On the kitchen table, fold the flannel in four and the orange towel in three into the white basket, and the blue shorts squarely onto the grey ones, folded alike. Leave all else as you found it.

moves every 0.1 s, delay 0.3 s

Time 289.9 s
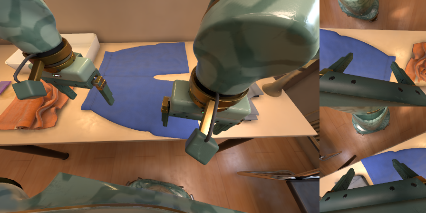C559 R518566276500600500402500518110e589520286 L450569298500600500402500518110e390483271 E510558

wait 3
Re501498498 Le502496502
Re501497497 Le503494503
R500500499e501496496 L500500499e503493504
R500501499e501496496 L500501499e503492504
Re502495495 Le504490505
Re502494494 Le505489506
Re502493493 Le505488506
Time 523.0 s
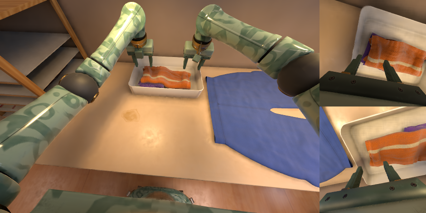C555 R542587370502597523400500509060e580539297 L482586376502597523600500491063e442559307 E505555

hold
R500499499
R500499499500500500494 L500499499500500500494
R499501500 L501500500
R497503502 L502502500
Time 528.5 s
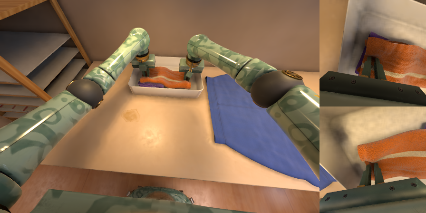C555 R540610374502597522400500509010e571551297 L483605380503597522600499491011e445563306 E505555

R501501500 L498501500
R502501500 L498501500500500500504
R502500499 L497501500
R502500499
R502501499 L497501500
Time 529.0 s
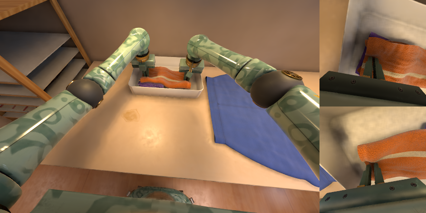C555 R540610375502597522400500509010e570551297 L483605380502597522600500491006e445563306 E505555

R502501500
R501501500 L497501500
hold
hold
hold
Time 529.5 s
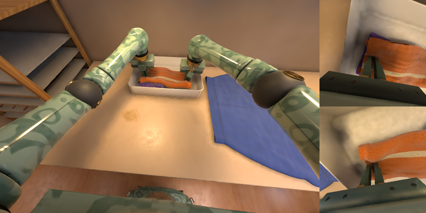C555 R541611374502597522400500509010e571551297 L482605380503597522600499490009e444564306 E505555

hold
R500493498 L499495499
R500484497 L499487498
R500475496 L499478496
R500469495500500500504 L499473495500499500505
R499470494 L499474494499494499500
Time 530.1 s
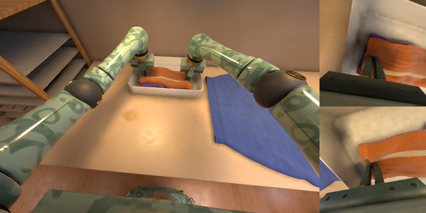C555 R541609374502597522400500509010e572550297 L482603380503598522600499491009e444563306 E505555

R500472493501500500507 L500477493498488498510
R500475492 L500479492498485498500
R500475491501500500505 L499480491498485498504
R501477489501500500500 L498481490498485498500
R502479488501500500504 L498483490498485498505
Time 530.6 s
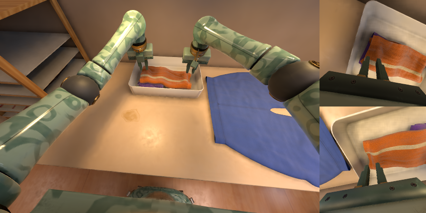C555 R541594371502597523400500509019e577544297 L481591377502598521600497503019e443561307 E505555

R502482488 L499485488498485498500
R502483488501500500500 L498487488498485497500e491496502
R501487489 L498491490498487498500e489495502
R501492491 L498495492498491499500e491495502
L499498495499495499500e495497501
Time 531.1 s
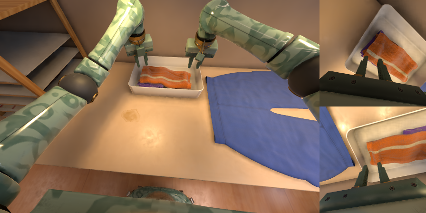C555 R542583366503597525400500509028e584539295 L480582371501598519595493530028e442559307 E505555

R500499498500500500503 L500499498499498499503
hold
hold
hold
hold
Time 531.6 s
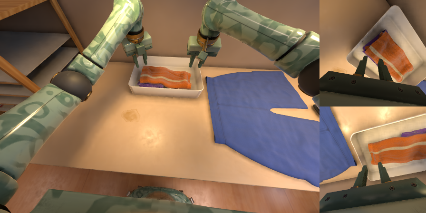C555 R542580363503596526400500509031e588537294 L480581369501599517591492542031e438558308 E505555

hold
B500495500
B501487500
L501499499 B502478500
B502470500
B502462500
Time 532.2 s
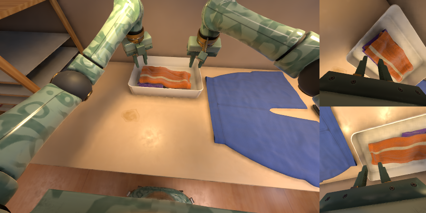C555 R542580363503597526400500509031e588537294 L480581369502599517591492541031e438558308 E505555

R501499499 B503454501
B504447501
B504441500
B504437500
B504434500
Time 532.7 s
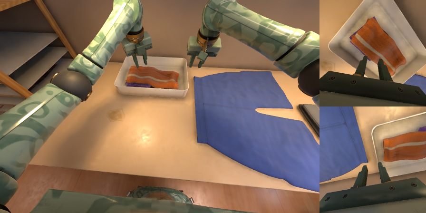C555 R542580363503597526400500509031e585537294 L480581369502599517591492541031e435558308 E505555

B504431500
B505429500
B505429501
B505431501
B504434500
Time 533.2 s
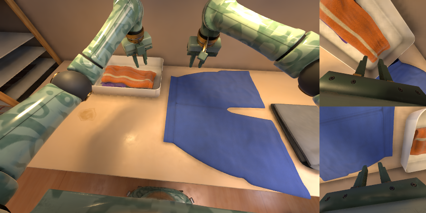C555 R542580363503597526400500509031e584537294 L480581369501599517591492541031e434558308 E505555

B504437500
B504442500
B504448500
B503454500
B502462500
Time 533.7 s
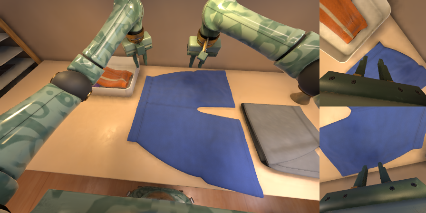C555 R542580363502597526400500509031e584537294 L480581369501599517591492541031e434558308 E505555

B502470500
B501479500
B501488500
hold
hold
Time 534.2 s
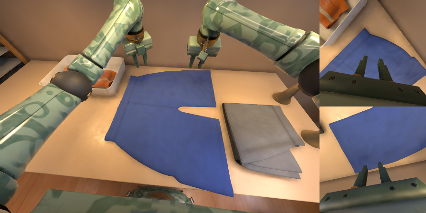C555 R542580363502597526400500509031e586537294 L480581369501599517591492541031e436558308 E505555

hold
hold
hold
R500501500 L500501500
R500508500e501509503 L500508500e492502504
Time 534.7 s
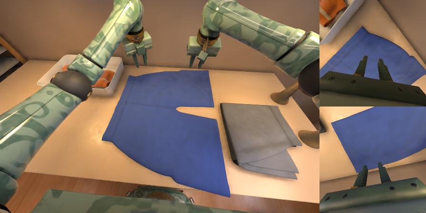C555 R542580363503597526400500509031e588537294 L480581369501599517591492541031e438558308 E505555

R500518500499500500500e504518505 L500517500e485507508
R500526501e506524507 L499525502499500500500e482512510
R500526501e507524507 L500525501e484514510
R500523499e508522507 L501521499e485514510
R500520498e508519507 L501518499e485512510
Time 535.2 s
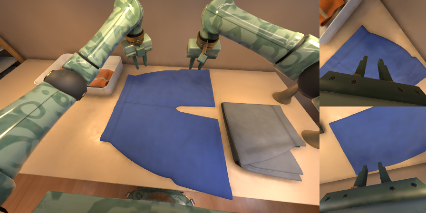C555 R542582361502597525400500509031e588537293 L480583367501599516591492541031e435555307 E505555

R500517498e508517507 L500516499e485510510
R500510499e508512507 L500510499501500500500e485505510
R500501498501500500500e505503503 L500500498e489497506
R500497498 Le495494502
hold
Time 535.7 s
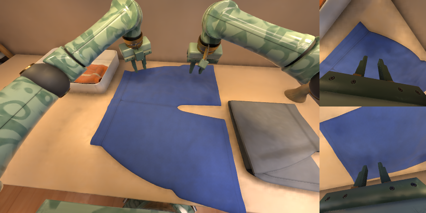C555 R541582354502597525400500509031e592536290 L479582360501599516591492541031e426550305 E505555

hold
hold
R502500502 L498500501500497499500
R505499504501500500500 L495499503499493499500
R508500508502500500500 L492500505498489499500
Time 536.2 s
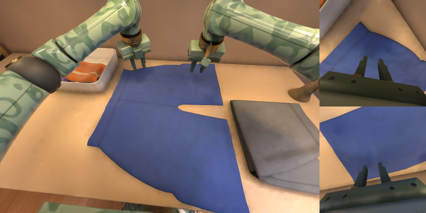C555 R541579352502597526400500509031e593534289 L479579358501599516591492541031e423546306 E505555

R511500511503500500500 L490500506498487499500
R513500512 L489500506498485499500
R513500512502500500503 L488500507498485499500
R513500512503500499500 L489501507498485499500
R514501513503501499500 L489501506498485499503
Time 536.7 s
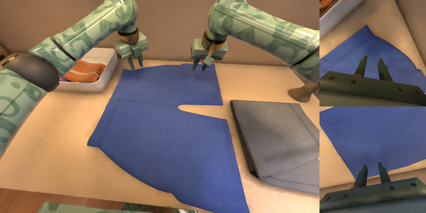C555 R545579356502596529400500509031e594535289 L475579361500599514582492556031e422545306 E505555

R514501514503500500500 L489500506498485499500
R513501514503500500500 L489500506497485499500
R513501514503500500500 L490501506497486499500
R513501514503500500500 L490502506498486499500
R515502515503500499500 L490502505498485499500
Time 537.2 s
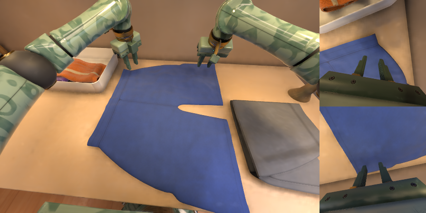C555 R553580364503594533400500509034e594537289 L469580365499599510563493578034e422543306 E505555

R515502515503500499500 L490502505498485499500
R514502515503500500500 L490502506498485499500
R515502516503501500503 L490503506498485499503
R515503516 L491503505498486499500
R514505516503500499500 L491504505498486499500
